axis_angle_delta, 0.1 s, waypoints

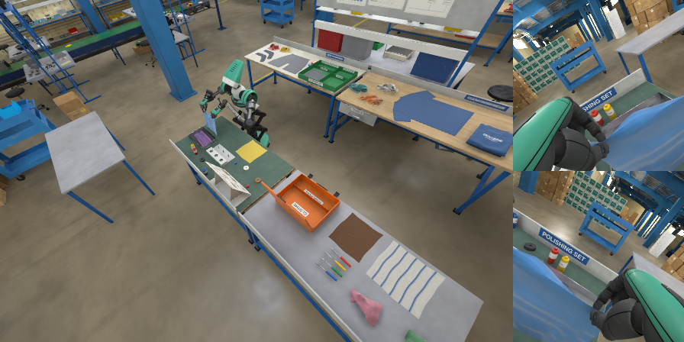R 496 -101 250, 29 19 -94, 95 7 31, 0, tips 15 45 122, 16 60 124, 7 45 63, -10 43 56, -22 42 51. L 503 98 260, 30 -20 -93, -95 7 -32, 0, tips 15 -39 124, 16 -55 124, 6 -45 62, -10 -43 56, -22 -42 51. Base. Camera 1298 1946 1656, -35 -53 -78, -74 66 -12

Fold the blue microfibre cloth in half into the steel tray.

right position: 0.8 0.1 1.6; rotation: 0.32 -0.95 0.00 1.6; thumb: 0.1 0.3 -0.1; index: 0.1 -0.2 0.0; middle: 0.0 -0.1 0.1; ring: 0.0 0.0 0.0; little: 0.1 -0.1 0.1
left position: 1.0 -0.1 1.8; rotation: 0.00 -1.00 0.00 1.5; thumb: 0.0 -0.7 -0.2; index: 0.1 0.7 -0.3; middle: 0.0 0.0 0.0; ring: 0.0 0.0 0.1; little: 0.0 0.0 0.0
base: 0.0 -0.1 0.0
